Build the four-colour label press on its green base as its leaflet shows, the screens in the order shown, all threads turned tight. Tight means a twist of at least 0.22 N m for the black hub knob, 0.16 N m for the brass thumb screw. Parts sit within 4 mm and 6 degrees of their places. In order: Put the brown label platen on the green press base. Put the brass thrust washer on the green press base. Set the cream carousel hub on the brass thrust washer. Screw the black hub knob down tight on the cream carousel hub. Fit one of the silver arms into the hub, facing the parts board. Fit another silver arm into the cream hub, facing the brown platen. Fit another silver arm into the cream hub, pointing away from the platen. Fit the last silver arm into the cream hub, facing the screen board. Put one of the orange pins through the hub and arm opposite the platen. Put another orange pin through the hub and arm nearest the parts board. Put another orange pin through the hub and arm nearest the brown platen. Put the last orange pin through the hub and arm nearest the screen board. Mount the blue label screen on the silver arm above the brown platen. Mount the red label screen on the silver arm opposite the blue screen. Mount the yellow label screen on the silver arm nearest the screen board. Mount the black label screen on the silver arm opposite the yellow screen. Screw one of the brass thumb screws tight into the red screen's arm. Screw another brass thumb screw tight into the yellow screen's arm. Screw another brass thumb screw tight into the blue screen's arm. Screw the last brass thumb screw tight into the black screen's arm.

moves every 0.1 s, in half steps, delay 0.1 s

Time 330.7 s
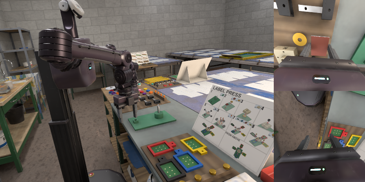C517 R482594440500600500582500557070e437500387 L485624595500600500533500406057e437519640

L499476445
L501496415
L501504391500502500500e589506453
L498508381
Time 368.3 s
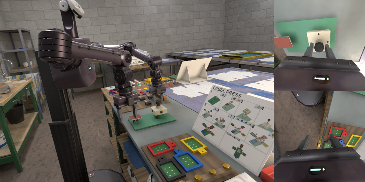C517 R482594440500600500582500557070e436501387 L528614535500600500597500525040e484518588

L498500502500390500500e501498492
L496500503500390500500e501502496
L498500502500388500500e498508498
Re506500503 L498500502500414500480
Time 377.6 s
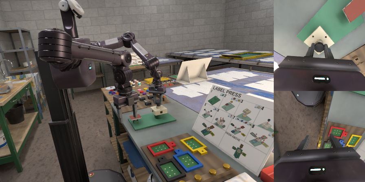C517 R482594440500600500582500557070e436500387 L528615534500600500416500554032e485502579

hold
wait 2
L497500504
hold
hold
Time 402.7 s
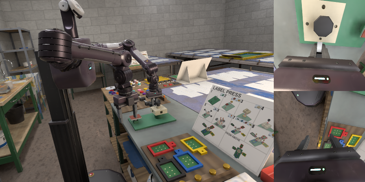C517 R482594440500600500582500557070e436500387 L522627551499600500405499469015e481515596

hold
hold
L498498498500500500513
hold
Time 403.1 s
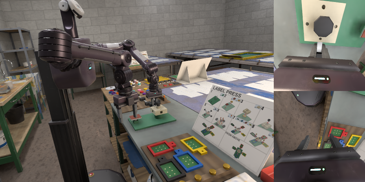C517 R482594440500600500582500557070e436500387 L522627551499600500405499469015e482515596

hold
hold
hold
hold
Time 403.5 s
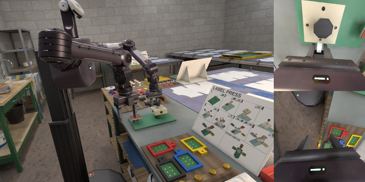C517 R482594440500600500582500557070e436500387 L523627550499600500405499469028e482515595

L497496504
L497484504
L498470502
L497458504500498498500
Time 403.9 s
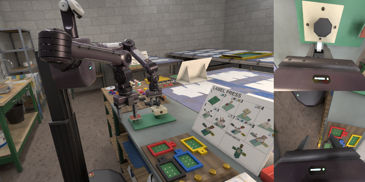C517 R482594440500600500582500557070e436500387 L522625550499600500405499469028e482514596

L494452511500490500500
L489464535500468500500
L484480560500442500500
L477492580500422500500
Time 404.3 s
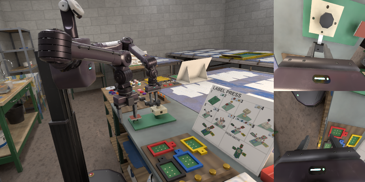C517 R482594440500600500582500557070e436500387 L521617555499600500412500453028e479510601

L474496589500412500508
L473498593500408500500e453508566
L473498593500406500500e449506562
L473502593500406500500e446512559
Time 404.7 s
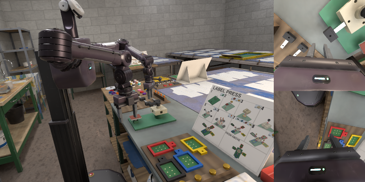C517 R482593440500600500582500557070e436500387 L516616575499600500461500408028e469511617

L473504593500408500500e444514553
L473506593500408500500e445510547
L474506591500406500500e448510541
L474508591502406500500e449512532
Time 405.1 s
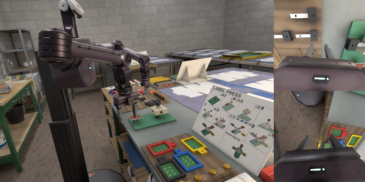C517 R482593440500600500582500557070e436500387 L510617598500600499541499409036e452514632

L474512591502408500500e454514528
L474514591500408500500e454510524
L474514589500408500500
L474518589500408500500
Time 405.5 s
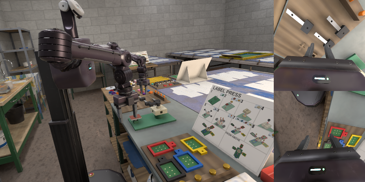C517 R482593440500600500582500557070e436500387 L504620619500600500591500458036e441517638

L474524587500412500500
L475526581502418500500
L479526570502428500500
L485522548500450500500
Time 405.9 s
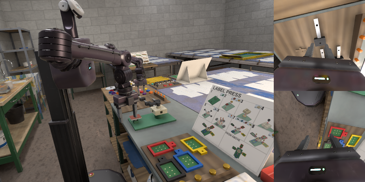C517 R482593440500600500582500557070e437500387 L500626635500600500599500514036e436519640

L490514529500470500500
L494504511502486498500
hold
L498498500500500500500
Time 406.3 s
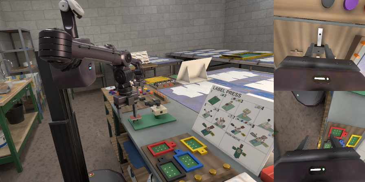C517 R482593440500600500582500557070e437500387 L498629641500600500594500534036e435520640

hold
hold
L498498498
hold
L499496496
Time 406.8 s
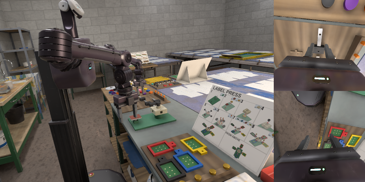C517 R482593440500600500582500557070e437500387 L498629641500600500594500534036e435520640

hold
hold
hold
L498516498
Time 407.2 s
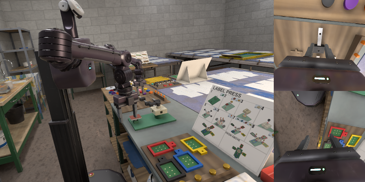C517 R482593440500600500582500557070e437500387 L498628641500600500594500533036e435520640

L498534498
L498542500e526508489
L498542498
L498534498
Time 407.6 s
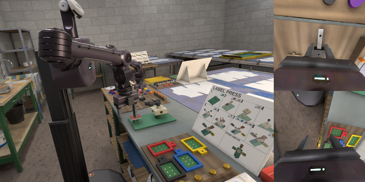C517 R482593440500600500582500557070e437500387 L498637640500600500594500534036e439522638

L496522499
L498510500
hold
hold
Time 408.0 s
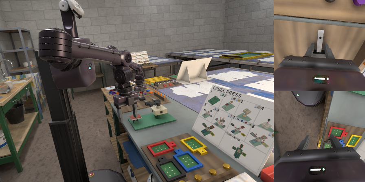C517 R482593440500600500582500557070e437500387 L498641641500600500594500533036e440523638

L498498498500500500471
hold
hold
hold
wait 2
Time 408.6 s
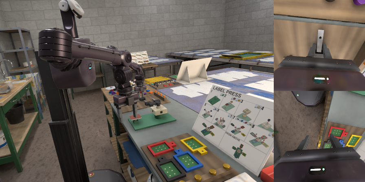C517 R482593440500600500582500557070e437500387 L498641640500600500594500533017e441524638

hold
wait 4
L498484500
L497470494500502498500
L498460469500510498500
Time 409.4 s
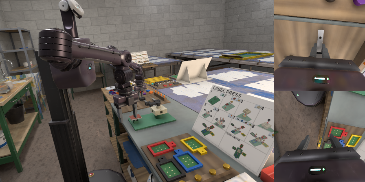C517 R482593440500600500582500557070e437500387 L498639641500600500594500533015e439522639

L500454443500522500500
L501452417500534502500
L502452397500540502500
L501454387500542500500
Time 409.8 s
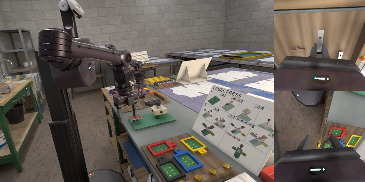C517 R482593440500600500582500557070e437500387 L499629626500600500599500514015e438520639

L499458387500544500500e532488488
L501462387500546500500e547488480
L501464385500546500500
L499468385500546502500
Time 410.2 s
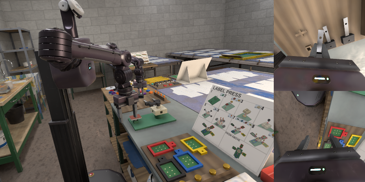C517 R482593440500600500582500557070e437500387 L499621604500600501599500484015e443517637

L501468385500546500500
L502470383498546500500e571490453
L500474383500546502500
L500478383500546500500
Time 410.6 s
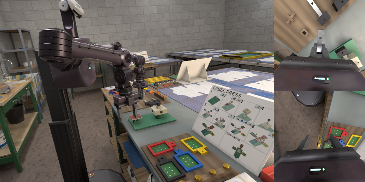C517 R482593440500600500582500557070e437500387 L500615579500600500587500450015e456516630

L502482381498546500500
L502488381498546500500e571498419
L500496383500548500500e567498408
L499510385500548500500e562504399
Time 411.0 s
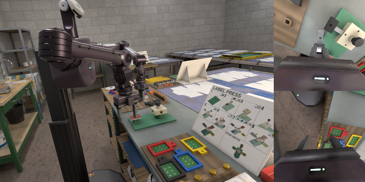C517 R482594440500600500582500557070e437500387 L501611552500600500564501423015e472515614

L501524389498544500500
L499546415498532500500
L499564445498522500500
L499558476498512498500
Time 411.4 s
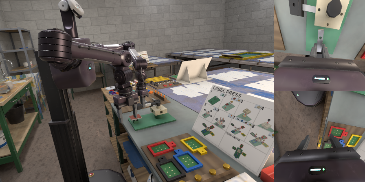C517 R482594440500600500582500557070e436500387 L501617529499600501536501407015e482518593

L499538496
L497518504
L497504504
hold
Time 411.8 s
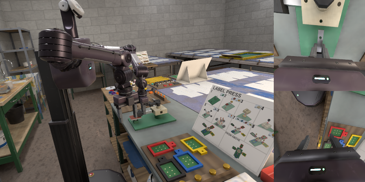C517 R482594440500600500582500557070e437500387 L501627525500600500531500405015e483524588

hold
hold
hold
L497498506
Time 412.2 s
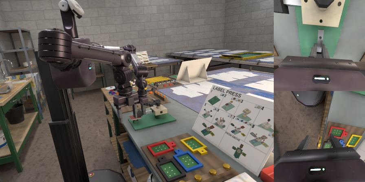C517 R482594440500600500582500557070e436500387 L501627525500600500531500405015e483524588

L497498508
hold
hold
hold
L500502502
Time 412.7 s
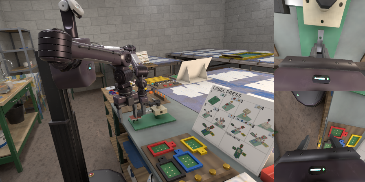C517 R482594440500600500582500557070e436500387 L501627526500600500531500405015e483523589

L502506502
L504504503
L504500503
L507498505
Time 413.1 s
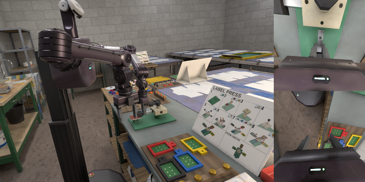C517 R482594440500600500582500557070e436500387 L502628526500600500531500405015e483524589

L511498508
L519498509
L525498509
L529500512
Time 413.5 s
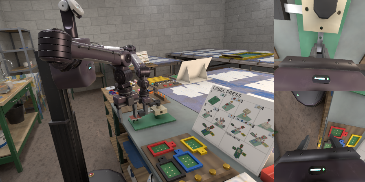C517 R482594440500600500582500557070e436500387 L506627527500600500531500405015e483524589

L527498512
L521498509
L513500508
hold
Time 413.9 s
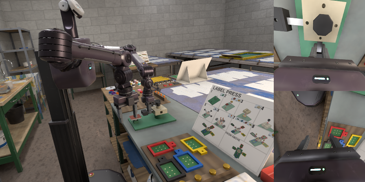C517 R482594440500600500582500557070e437500387 L511627529500600500531500405015e483523588

L501500504
hold
hold
L502500502500500498513
hold
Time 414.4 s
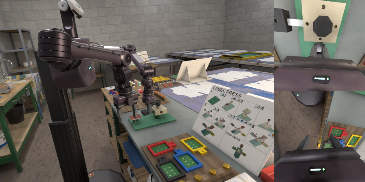C517 R482594440500600500582500557070e437500387 L511627529500600500531500405015e483523588

hold
hold
hold
hold
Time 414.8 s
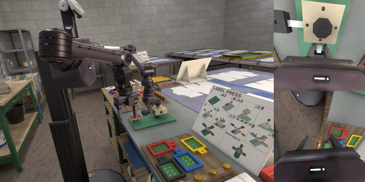C517 R482594440500600500582500557070e437500387 L512628529501600500531500405028e484523588

L496490501
L498476502
L499452508500496502500e501470506
L497424520500490502500
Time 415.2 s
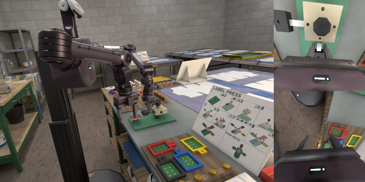C517 R482594440500600500582500557070e436500387 L512624529500600500531500405028e484522589

L496420546500476502500
Re506496503 L493438580497456504500e473458569
L492464606497442506508e460468585
L492488620495434507500e450494590
